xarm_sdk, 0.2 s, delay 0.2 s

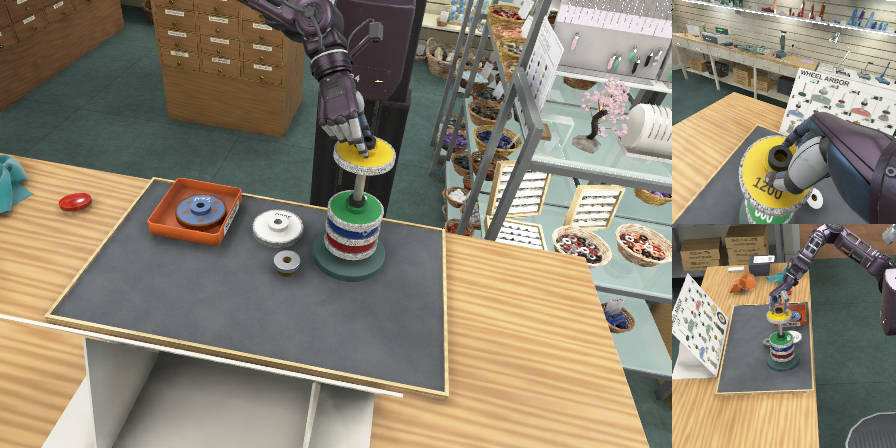R 534 29 260, 0 51 -86, 100 0 0, 20, tips 13 16 104, 12 61 105, 5 38 53, -9 36 47, -18 35 43. Base. Camera 1192 36 661, -75 -4 -66, -14 99 10
arm.set_servo_cartesian([533.6, 29.4, 259.9, -179.8, -30.9, 90.1])
arm.set_gripper_position(216)
arm.move_thumb(12.8, 16.4, 104.4)
arm.move_index(12.3, 61.3, 105.2)
arm.move_middle(5.2, 37.7, 52.7)
arm.move_ring(-8.7, 35.7, 46.9)
arm.move_little(-18.2, 34.9, 42.6)
base.move(0.0, 0.0, 0.0)

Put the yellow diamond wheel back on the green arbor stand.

arm.set_servo_cartesian([533.7, 29.5, 222.7, -179.9, -30.9, 90.1])
arm.set_gripper_position(54)
arm.move_thumb(14.8, 35.8, 99.9)
arm.move_index(15.5, 40.7, 99.4)
arm.move_ring(-8.9, 35.9, 46.7)
arm.move_little(-17.9, 34.9, 42.5)
base.move(0.0, 0.1, 0.0)
